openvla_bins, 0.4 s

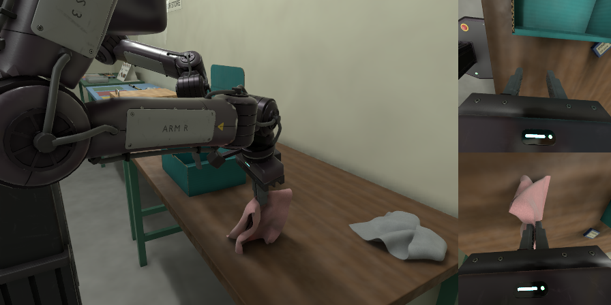R 69 99 676, 11 80 60, -47 -49 73, 3. L -63 25 881, 16 90 40, 86 -33 40, 42. Base. Camera 446, 0 -94 -33

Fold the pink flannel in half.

136 136 122 138 129 129 12 128 128 128 128 128 128 98 128 128 128
